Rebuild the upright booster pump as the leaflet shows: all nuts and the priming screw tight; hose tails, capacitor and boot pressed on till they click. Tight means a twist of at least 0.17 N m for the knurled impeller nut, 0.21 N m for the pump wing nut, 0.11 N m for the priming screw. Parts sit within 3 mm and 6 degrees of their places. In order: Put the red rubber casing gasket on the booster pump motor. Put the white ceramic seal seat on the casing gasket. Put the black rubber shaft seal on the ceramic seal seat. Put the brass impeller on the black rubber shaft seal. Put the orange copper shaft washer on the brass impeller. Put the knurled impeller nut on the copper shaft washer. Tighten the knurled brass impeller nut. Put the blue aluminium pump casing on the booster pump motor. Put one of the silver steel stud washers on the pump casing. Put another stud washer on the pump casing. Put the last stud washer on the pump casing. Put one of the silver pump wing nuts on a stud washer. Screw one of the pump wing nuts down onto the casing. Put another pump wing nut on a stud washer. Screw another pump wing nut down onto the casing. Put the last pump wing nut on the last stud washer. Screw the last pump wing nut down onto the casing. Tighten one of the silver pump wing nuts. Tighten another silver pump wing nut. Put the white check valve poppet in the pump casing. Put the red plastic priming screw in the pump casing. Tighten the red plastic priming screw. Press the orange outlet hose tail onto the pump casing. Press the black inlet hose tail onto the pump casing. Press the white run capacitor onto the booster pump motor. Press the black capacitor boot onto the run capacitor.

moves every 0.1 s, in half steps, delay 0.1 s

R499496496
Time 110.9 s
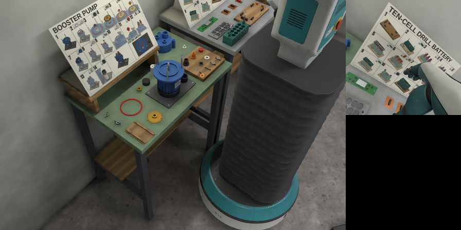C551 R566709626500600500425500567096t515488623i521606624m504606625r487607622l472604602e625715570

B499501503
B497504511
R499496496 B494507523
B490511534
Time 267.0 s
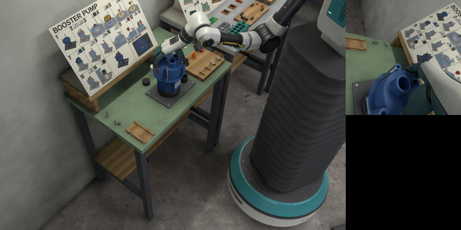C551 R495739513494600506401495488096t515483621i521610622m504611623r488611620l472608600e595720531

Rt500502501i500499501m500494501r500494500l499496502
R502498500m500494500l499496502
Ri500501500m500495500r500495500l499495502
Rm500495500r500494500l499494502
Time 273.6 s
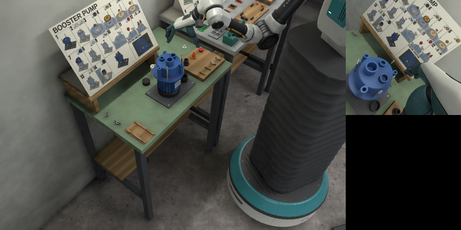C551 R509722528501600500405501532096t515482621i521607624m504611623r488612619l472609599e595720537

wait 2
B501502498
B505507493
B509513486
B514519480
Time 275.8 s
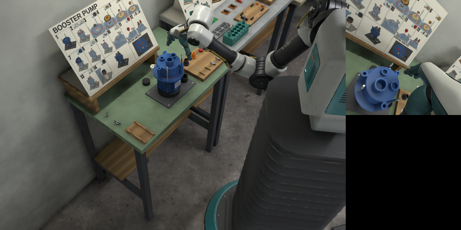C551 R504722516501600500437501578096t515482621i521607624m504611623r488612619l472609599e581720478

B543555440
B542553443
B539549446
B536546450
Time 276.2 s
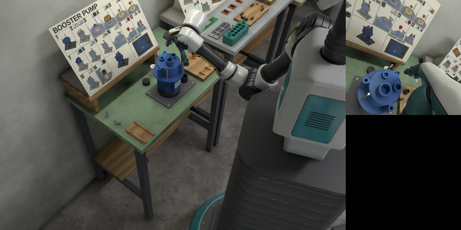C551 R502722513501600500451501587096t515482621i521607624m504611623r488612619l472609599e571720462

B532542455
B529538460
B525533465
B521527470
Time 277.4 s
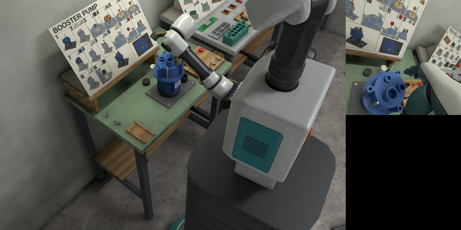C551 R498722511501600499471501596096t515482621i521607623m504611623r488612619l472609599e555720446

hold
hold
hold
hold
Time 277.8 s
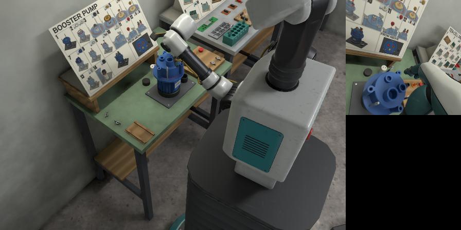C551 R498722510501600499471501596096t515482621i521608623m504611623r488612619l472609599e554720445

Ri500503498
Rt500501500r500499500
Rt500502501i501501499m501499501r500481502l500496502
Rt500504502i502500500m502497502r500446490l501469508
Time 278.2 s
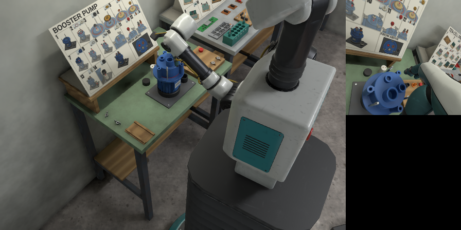C551 R498722510501600499471501596096t515483621i521607624m504611623r488612619l472609599e554720445

Rt500504502i503500500m502496502r502436465l506437491
Rt500504502m502496502r503453451l507439462
Rr502482463l504466455
Rl501493472
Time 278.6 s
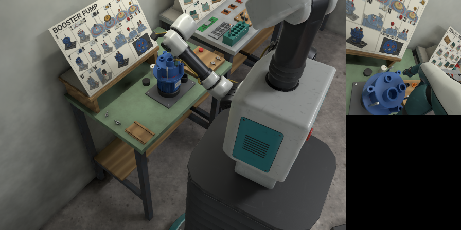C551 R498722510501600499471501596096t515487623i523603625m506607625r489543587l477545590e554720445

Rr500499493l501500492
Rt499504501i500497500m500495500r500501495l501501497
R496496494t499516501i500489500m500488500
R491496491502502501500m500488500
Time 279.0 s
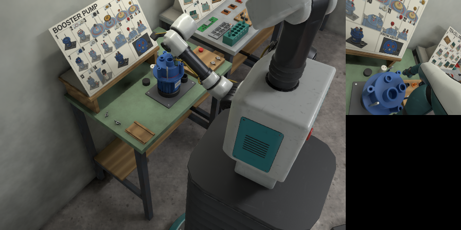C551 R498722510501600499471501596096t515488623i524603625m507606625r490539569l479538562e554720445

R488498488t500512500i500494499m500488500
R488502488501504503500t500511500i500492499m500488500
R491506491t500514500i500489500m500488500
R495512496t500513500i500489500m500488500
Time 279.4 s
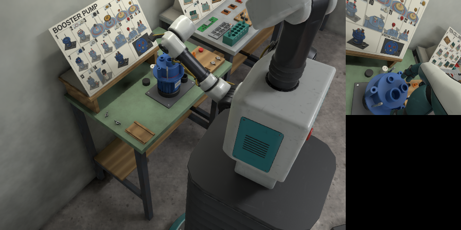C551 R496723509500600500472500596068t515507624i523590626m507589625r490540566l479540560e552720443

R499518497t500510500i500488500m500488500
R502522496t500499500i500496500m500496500
R502524496t501508499i500495500m500496499r500500499l500500499
R501522498t500501500i500496500m500496500
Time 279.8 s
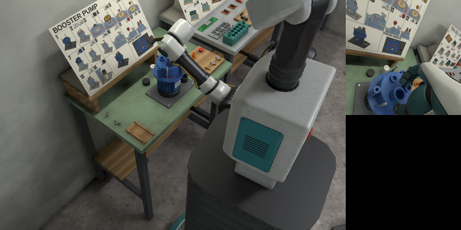C551 R495726509500600500473500596041t515519625i523576626m507575626r490540566l479540560e553721441

R499514497t500503500i500495500
Rt501511498i500493499m500493499r500500499
Rt502527493i499487497m499488496r500500497l500500497
Rt500499500i500501500m500501500r500500501l500499501
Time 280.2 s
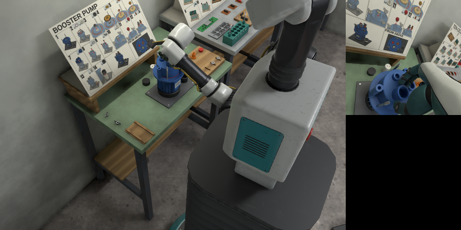C551 R495730509500600500473500596031t515524624i524570625m507570625r490540566l479540559e554722440

Rt499495501
Rt500505499i500497500m500497500r500500501l500500501
R500496500t501518495i499490498m500491497r500500497l501501498
R500496500501500498500t503528490i499486496m499486495
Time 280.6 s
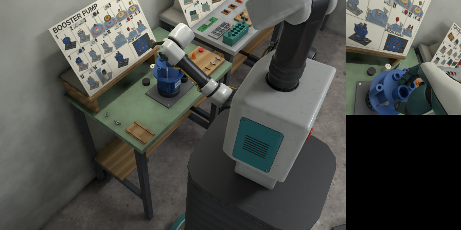C551 R495730509500600500473500596029t515525624i524569625m506569625r490540566l478539560e555722440

R502496501t502522493i499490497m499490496r500500497l501500497
Rt502523493m500489497r500500497l500500498
Ri498490498l500500498
Rt502526491i498489497m500488496r500500497l500500498
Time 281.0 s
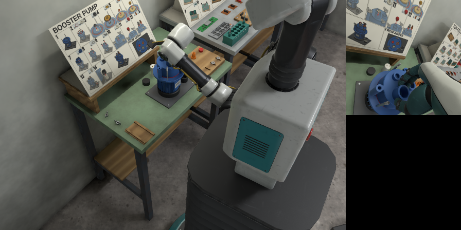C551 R496730509500600500473500596024t515527624i524566625m506567624r490540562l479540556e554722440

Rt502527490l501501498
Ri499488496m499488495r500501497l501501498
Rl500501498
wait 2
R500492500t502529489i497488496m500487494r500501499l500501498
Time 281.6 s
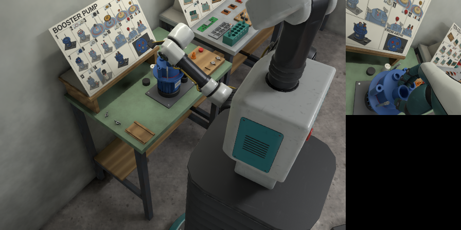C551 R496730509500600500473500596024t515528624i524566625m506567625r490541558l479541552e554722440

R500488500
R501482498502500501500
R500476496504500502500t503529489r499501499
R500468496505498503500
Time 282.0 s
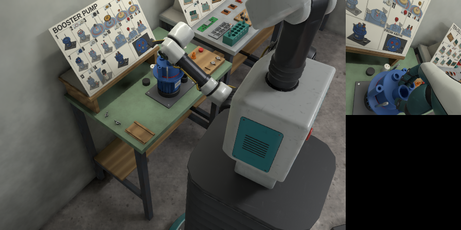C551 R496729509500600500473500596024t515528624i523567625m507568625r490541557l478542551e554722441

R500464496506498501500
R500468496506500501500
hold
hold
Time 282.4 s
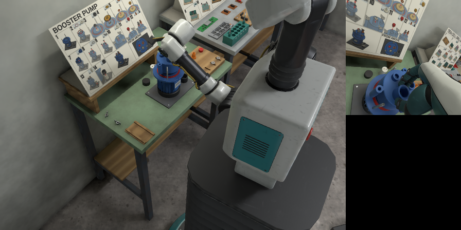C551 R496724509500600504473497596024t515528624i523567625m507568625r490542556l478542551e553721441

hold
R502482496
R501468494
R501454494503500499500
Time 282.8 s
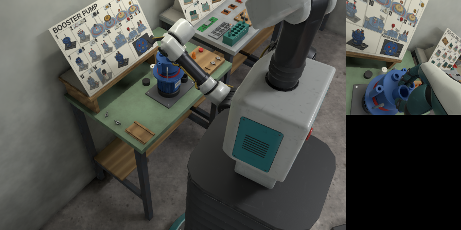C551 R496723509500600503473497596024t515528624i523567625m507568625r490542556l478542551e552721441

R501450494
R499448497
R501452498
R501458498
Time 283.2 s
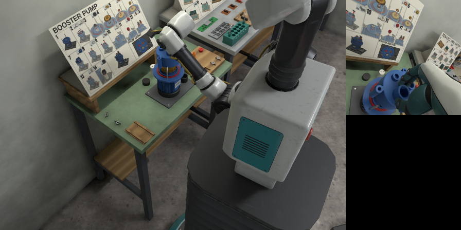C551 R496714509500600504473496596024t515529624i523567625m507568625r490542556l478542551e548719442

R502468496502496501500
R504478497502486501500
R507486499502474501500
R509490500500466500500
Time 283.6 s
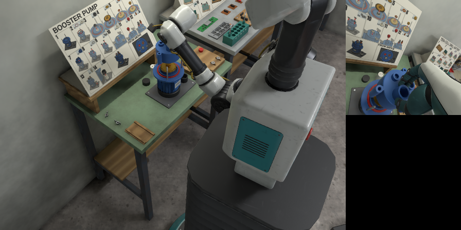C551 R496710509500600505468496595024t515529624i523567625m507568625r490542556l478542551e546717445

R511492501500460500500
R511492501500458500500
R509494500502456501500t504528490m499485494r500501499
R508494502502458501500
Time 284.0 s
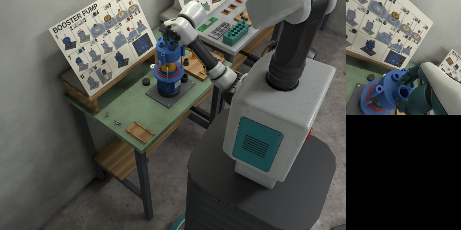C551 R498710510499600504444496583024t515529624i523567625m507568625r490542556l478542551e557717453

R505496503502462501500
R506496501499470502500
R503496499499480502500
R502496496
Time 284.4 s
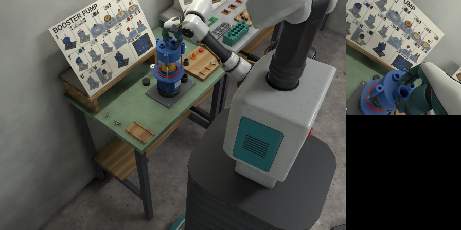C551 R499710511498600504427496568023t515529624i523567625m506568625r490543556l478542550e571714462

hold
hold
hold
hold
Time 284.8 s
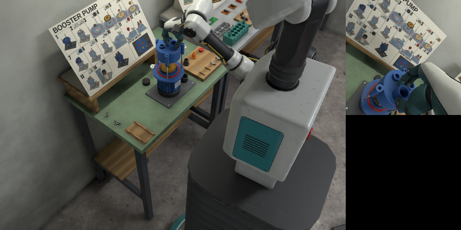C551 R499710510498600504425496566023t515529624i523567625m506568625r490543556l478542550e574713464

R499498497502496501500
R500502496504494502500
R500506496504494502500
R500506496
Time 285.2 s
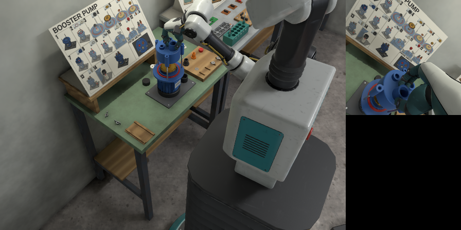C551 R499711510497600504423495564023t515529624i523567625m506568625r490543556l478542550e575713464

R499506497
R499506497
R499506497
R500508496
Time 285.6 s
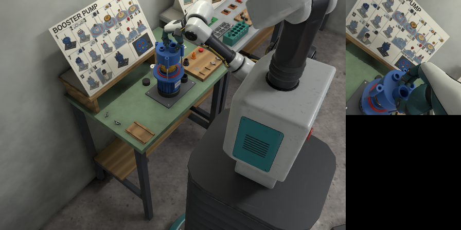C551 R499714510497600505423495564023t516529624i523567625m506568625r490543556l478542550e576713463

R500508496
R500508496
R499506497
R499506497
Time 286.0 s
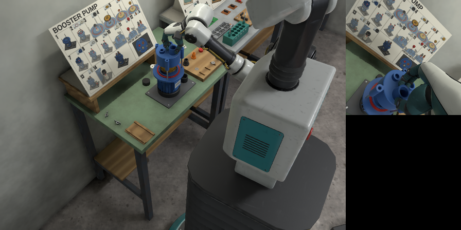C551 R499716510497600505423495564023t516529624i523567625m506568625r490543556l478542550e577714462

R499506497
R500506496
R500506496t502527490i499486496
R502506496
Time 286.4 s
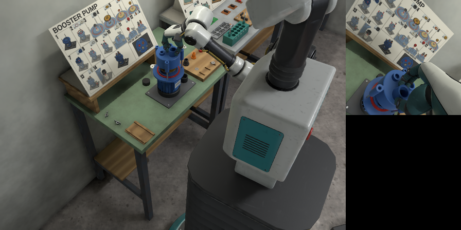C551 R499719510497600505423495564023t516529624i523567625m506568625r490543556l478542550e578715460

R501506498
R501506498
R499506497
R499508497
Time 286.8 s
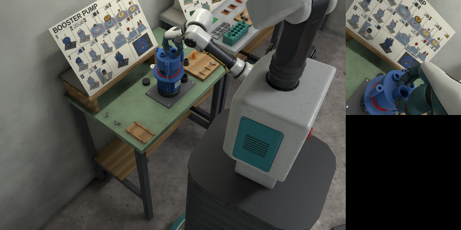C551 R499721510497600505423495564023t515529624i524566625m506568625r490543556l478542550e579716459

R499508497
R500508496
R500506496
R500506496
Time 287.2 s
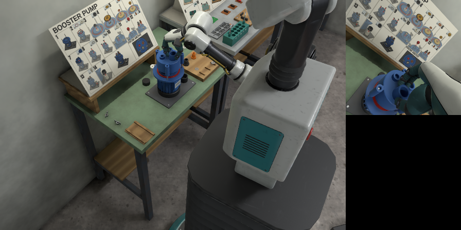C551 R499724510497600505423495564023t515529624i524566625m506568625r490543556l478542550e579716458

R499506497m500484493
R499506497
R499506497
R499506497
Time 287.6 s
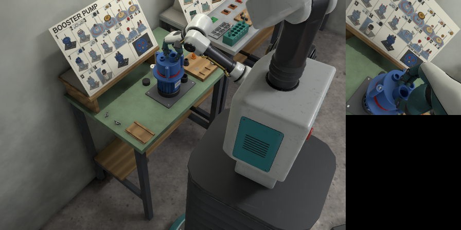C551 R499726510497600505423495564023t515529624i525566625m506568625r490543556l478542550e579717457

R499506497
R502508496
R502508496
R501508498
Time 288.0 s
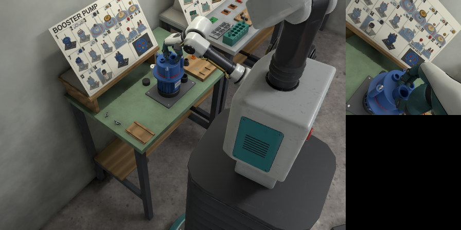C551 R499729510497600505423495564023t515529624i525566625m507568625r490543556l478542550e580718456

R499502497
R499494497
hold
hold
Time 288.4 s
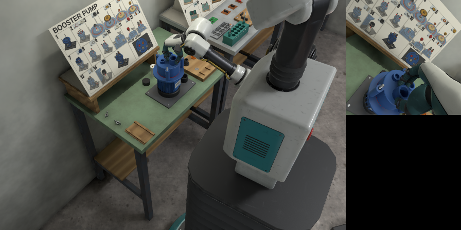C551 R499730510497600505423495564023t515529624i525566625m507568625r490543556l478542550e580718455

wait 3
Rt503526490i497488496
R499498497500500500500t501513496i499494498m500492497
Rt500499500i501500500m500501500
Rt500498500i500502500m500502500
Rt500496500i500504500m500504500
Rt500491500i499509500m500508500r500498502l500499502
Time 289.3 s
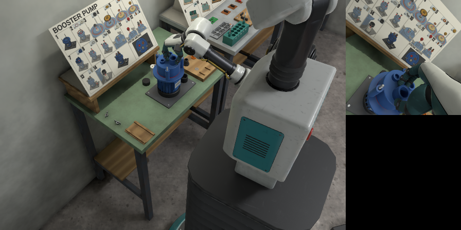C551 R499730510497600505423495564026t515527624i525567625m507569625r490543556l478542550e580718455

Rt500491500i499508500r500499503l500499503
Rt500495500i499504500m500503500r500498507l501498506
Rm500499500l501499503
R500482500l500500502
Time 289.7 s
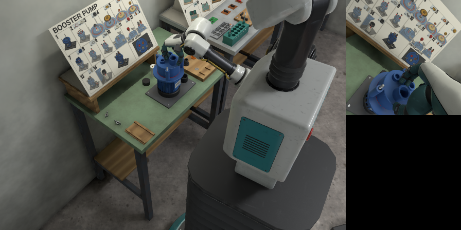C551 R499730510497600505423495564043t515518624i524576625m507577625r490541559l478540554e580718455

R502462501r500500502l500500502
R516452521499494497500r500500502
R540462551498488495500r500500502
R560484578496480494500r500500502l500500502
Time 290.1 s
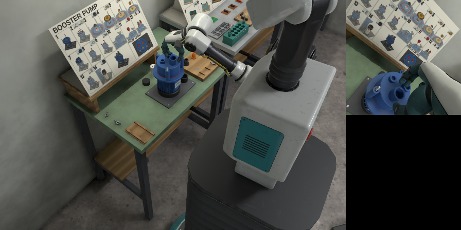C551 R500725511497600505422495563042t515518624i524575625m507575625r490540564l478540557e581716459

R572508590495478493500
R571534588494478495500
R564558580493478497500l501499501
R554580568496482500500
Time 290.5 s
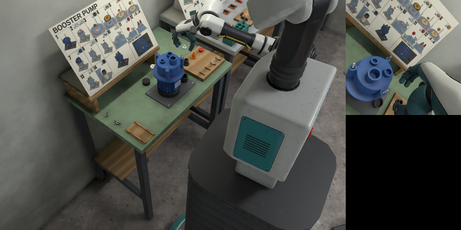C551 R512726528502600502414501552042t515518624i524575625m507575625r490540566l478540559e602694477

R546594560497484501500
R543600554500490500500
R539600548501492503500
R531586537
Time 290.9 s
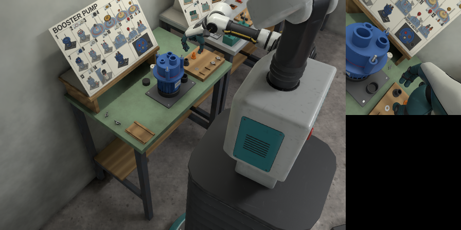C551 R522743540502600499409502542042t515518624i524575625m507575625r490540566l479539560e603692478

R522570524
R511544510502498501500
R504518502
hold
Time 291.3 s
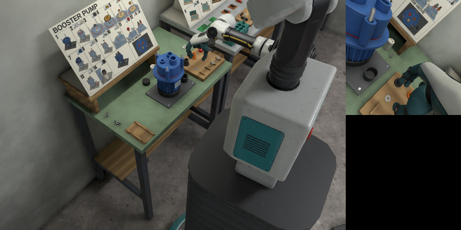C551 R527757546501600499408501540042t515518624i524575625m507575625r490540566l479539560e599698475

R501496498
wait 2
Rt500496501i499505501m499495497
Rt500487502i497516502m498479485
Rt500477501i495523501m499473469
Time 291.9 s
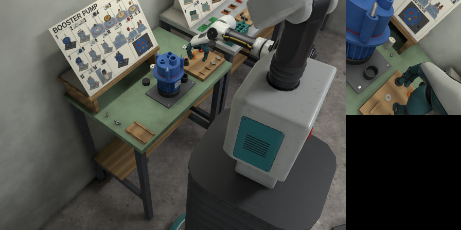C551 R527758546500600500408501540043t515517624i523576625m506574625r490540566l479539560e599698475

Rt500475498i494521498m501477457
Rt500483497i494514496m501489470
Rm501497483
hold
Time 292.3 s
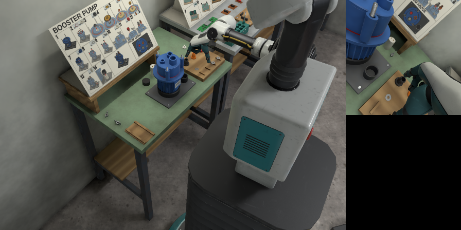C551 R527758546500600500408501540067t515491624i517601626m506544581r490540566l479539560e599698475

Rm500500496
Rt500502501i500499500
Rt500515501i500489500m500500499
Rt500511501i500490500
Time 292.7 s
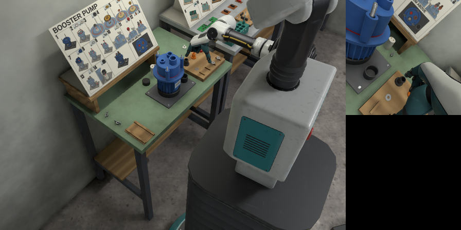C551 R527758546501600500408501540069t515488623i515600625m506544574r490540566l479539560e599698475

Rt500511500i500493498
Rt500507495i500491487
Rt500511489i501488482
Rt501512483i501490485
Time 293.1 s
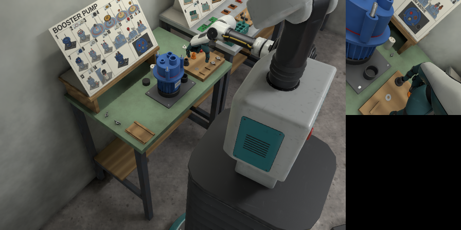C551 R527758546501600500408501540046t515504624i515586622m506544574r490540566l479539560e599698475

Rt501510487i501491494
Rt501512492i501491499
Rt501510498i501495500
Rt500504499i500496500
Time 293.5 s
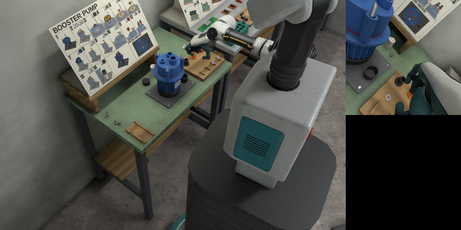C551 R527758546500600500408501540024t516519607i517572608m506544574r490540566l479539560e599698475

Ri500498500
Rt500499500
Rt500501500
Rt501503499i501496498m500500499r500500499l500500499
